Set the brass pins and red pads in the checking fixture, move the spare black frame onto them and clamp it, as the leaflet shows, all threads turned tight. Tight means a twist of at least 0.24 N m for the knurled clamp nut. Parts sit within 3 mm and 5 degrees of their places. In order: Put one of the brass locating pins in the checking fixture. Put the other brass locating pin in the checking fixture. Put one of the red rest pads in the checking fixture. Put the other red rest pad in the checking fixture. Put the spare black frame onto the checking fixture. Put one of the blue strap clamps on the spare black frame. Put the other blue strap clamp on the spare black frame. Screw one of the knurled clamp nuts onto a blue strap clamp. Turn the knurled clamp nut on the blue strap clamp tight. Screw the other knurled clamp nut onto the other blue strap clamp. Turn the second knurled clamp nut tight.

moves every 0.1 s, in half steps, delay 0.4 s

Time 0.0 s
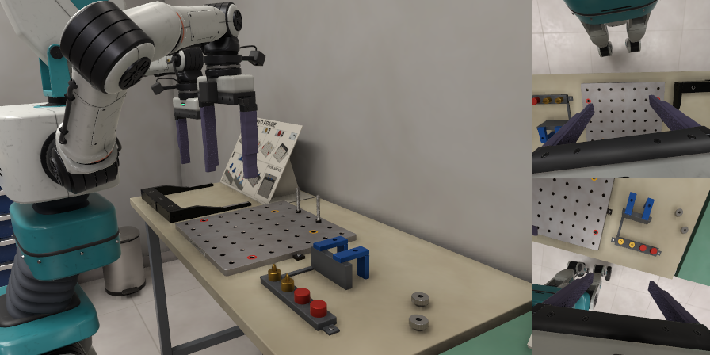C514 R480549457500600500558500419128e453493388 L451563532500600500442500581128e397499584

hold
B500500505
B500500517
B500500533
R500500503 B500500548
L499500502 B500500559
R500500503 L499500502 B500500565
L499500502 B500500567
B500500564
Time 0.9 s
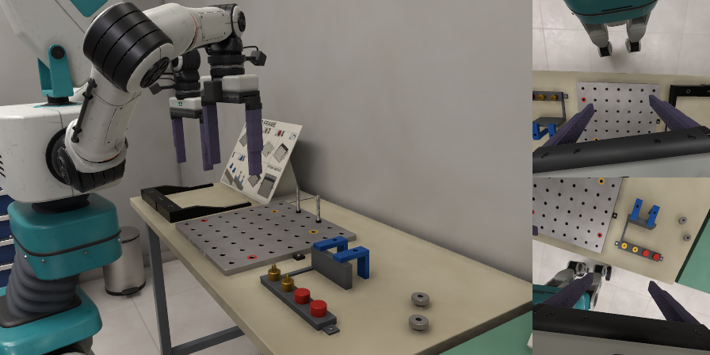C514 R481549465500600500564500423128e458493392 L448563538500600500436500577128e392499585

B500500556
B500500545
B500500530
R500500497 L501500498 B500500514
R501500496 B507500503
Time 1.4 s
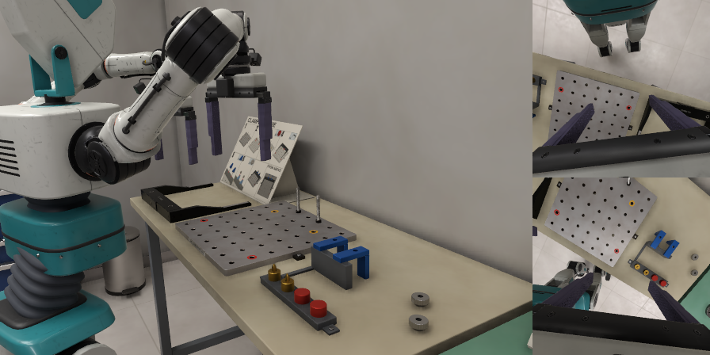C514 R482549492500600500581500441128e477493416 L432563555500600500419500559128e366499587

B521500499
B537500499
L505504507 B548500500
B551500500
B547500500
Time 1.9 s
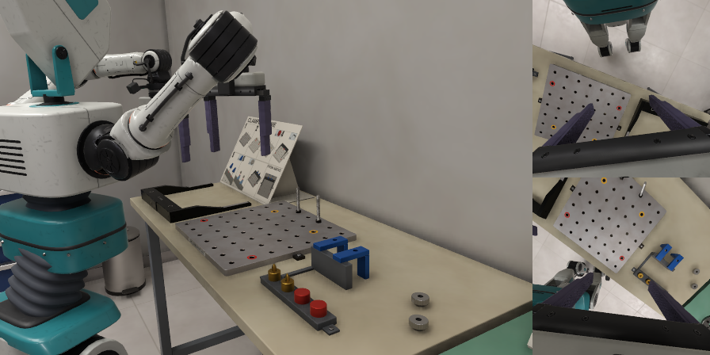C514 R482548501500600500585500448128e484493427 L427562560500600500415500552128e357499587

B537500500
B523500500
B507500498
B499500489
B499500474
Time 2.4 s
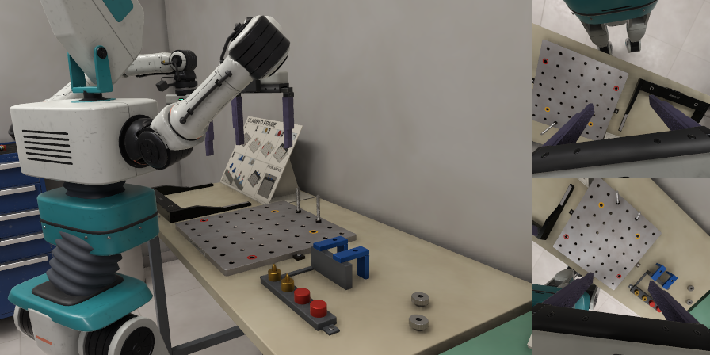C514 R496549523500600500585500447128e496493447 L441563582500600500415500552128e370499607

B501500458
L504502501 B503500446
R500500497 B503500437
B503500432
B503500431
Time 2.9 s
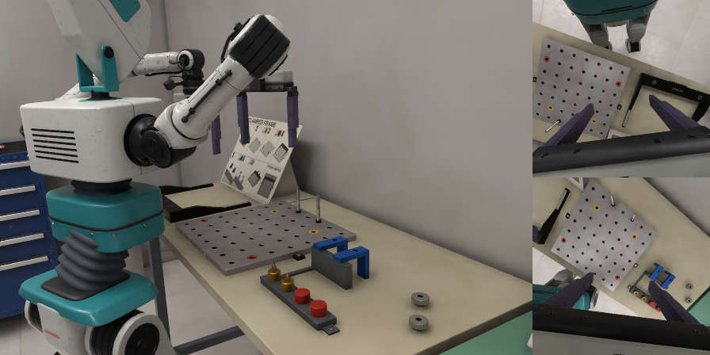C514 R498548520500600500582500443128e497493448 L447563582500600500418500557128e377499613

B503500433
B503500439
B503500448
B502500460
B501500475
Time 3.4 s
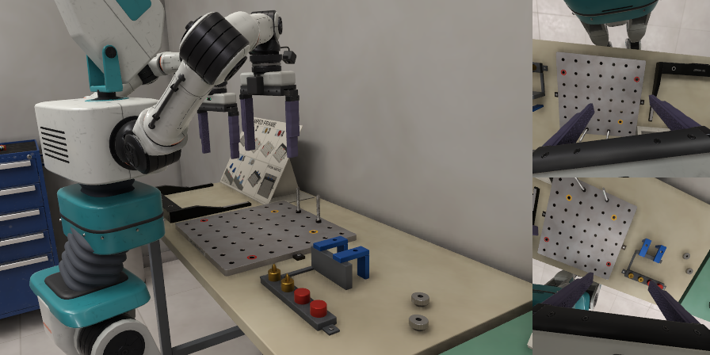C514 R499549494500600500565500424128e480494425 L464563566500600500435500576128e403499614

B500500490
R500500503 L500500503
L500500503
hold
hold
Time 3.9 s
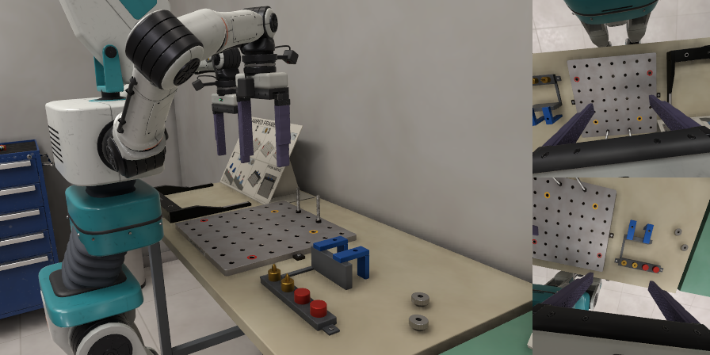C514 R496549478500600500553501415128e464494411 L473563555500600500447500585128e422499611

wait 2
R501500498
R504502493501504498500
R506504487503506500500e492510488
R507506483503508500500e491512486
R510508479503510500500e490518481
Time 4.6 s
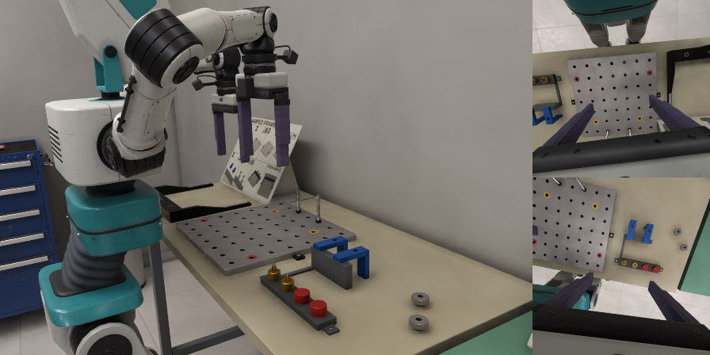C514 R496549478500600500553500415128e464493411 L473563555500600500447500585128e422499611

R511510475504510501500e489522479
R512514474506512500500e486526477
R511518472506512500500e487530475
R511520472507512501500e490536475
R511524472507512504500e493540475
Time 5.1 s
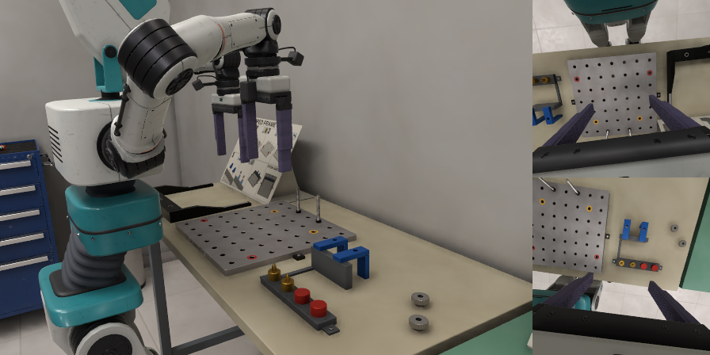C514 R498550474500600503546503411128e463497408 L473563555500600500447500585128e422499611

R511530475507512504500e496544478
R510534479507510504500e497546479
R508538485507508504500e502550483
R507540492506506505500e508552485
R507542498506504505500e514552491
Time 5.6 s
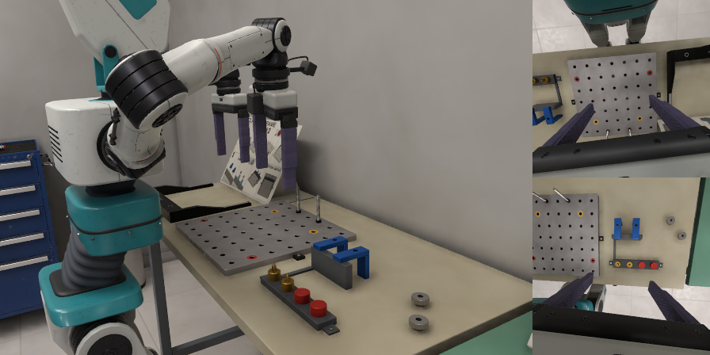C514 R501556466499599511536510407128e460507400 L473563555500600500447500585128e422499611

R507542504505502504500e518552495
R506542511503500503500e524552500
R507540517502498504500e529548504
R507538519502496504500e530542508
R504536522499494502500e530532511
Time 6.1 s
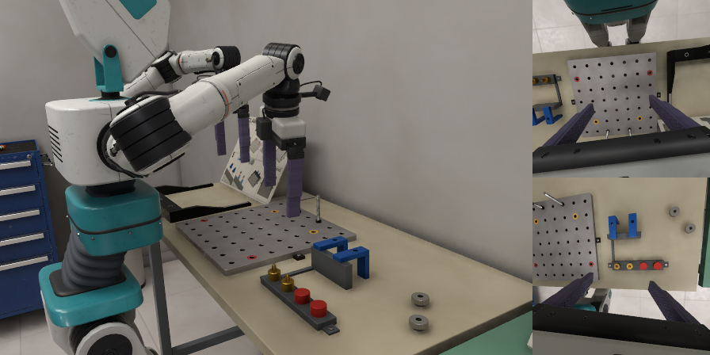C514 R503567464495598518529519406128e460521396 L473563555500600500447500585128e422499611

R506532524497492500500e533524513
R506528524496492499500e536520516
R506524524494492498500e535516518
R507522522493490496500e534510519
R510518519493490496500
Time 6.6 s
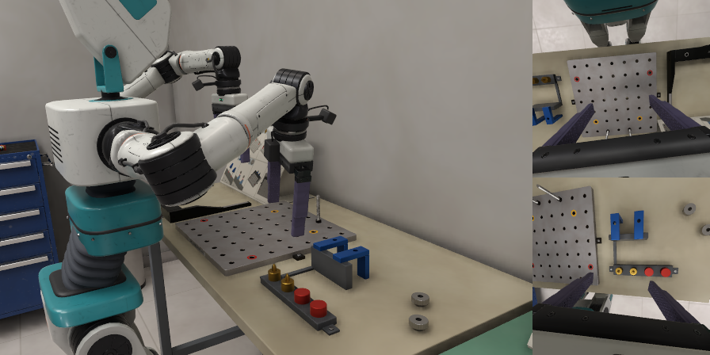C514 R505578469492598519532521408128e468533397 L473563555500600500447500585128e422499611

R510514516493492496500
R508512512491492495500e524498518
R508510509490494494500e521490516 Le500496500
R509508508492494493500e515490516
R513504506492494493500e517488514 Le498500499
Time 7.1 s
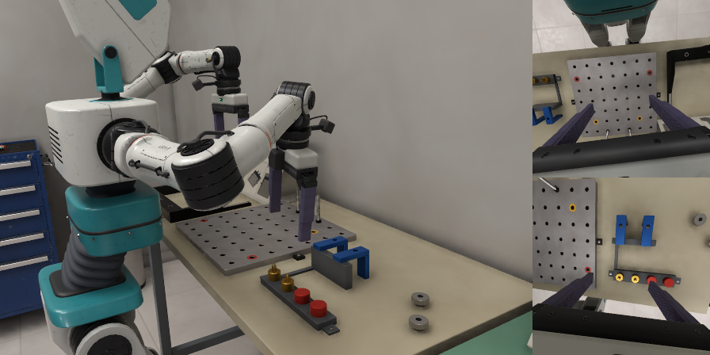C514 R507584475493599512541514410128e477537402 L473563555500600500447500585128e422499611

R509502502491496495500
R507500501494498495500
R504502501495498496500
R503502500497498497500
hold
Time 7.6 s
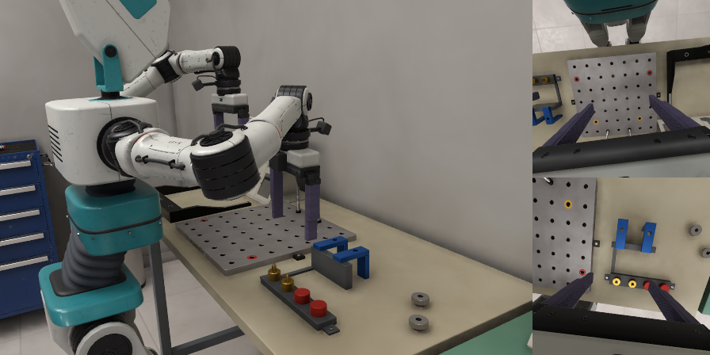C514 R510586477497600504546504412128e483535407 L473563555500600500447500585128e422498611

hold
R500502500500500500460 L499500502500500500460
R493512499500500500460 L491504511500494500460
R484524500500500500460 L479508521500486500460
R473538498 L465514533500478500500
R464550495500500500460 L455518546500472500460
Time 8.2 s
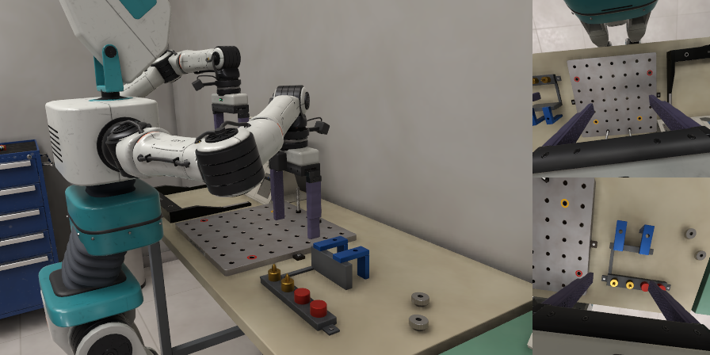C514 R511586477500600500548500412128e485534408 L473563555500600500447500585128e422498611

R460552494500500500460 L448522553500470500466
R461548495500500500460 L446522556500468500500
R469536496500500500473 L443522556500466503500
R479524497 L443522556500464503500
R490512499 L446522556500464500500e430508540
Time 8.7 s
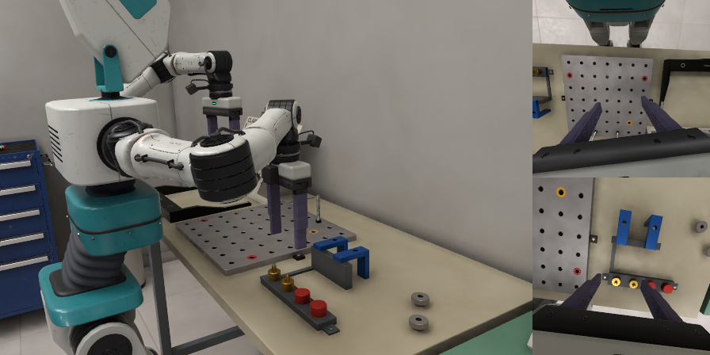C514 R505594477500600500548500412088e482536406 L466566562500600500434500575084e415499618

L446522556500466500500e427510537
L443522556500468503500e427516535
R500500500 L443524556500466503500
L446524556502466501500
L446522556502466501500
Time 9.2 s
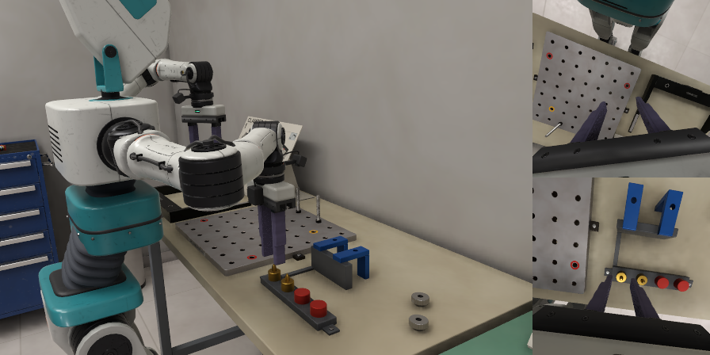C514 R498603476500600500548500412042e478538403 L450572578501600500413501550068e397502632

L443522556502466501500
L443522556502466501500
L446522556500466500500e417538507
L446522556500466500500
L443522556502466501500
